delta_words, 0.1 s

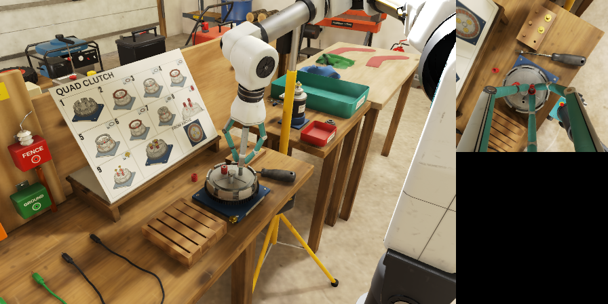R 36 494 716, -7 99 15, 80 15 -59, 13, tips 0 -13 198, 11 6 199, -11 7 199. Base. Camera 591, 0 54 84, 100 0 0

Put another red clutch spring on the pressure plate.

R down 4 tipright 2 close 12t500510496i485491494m515491494 B500500500
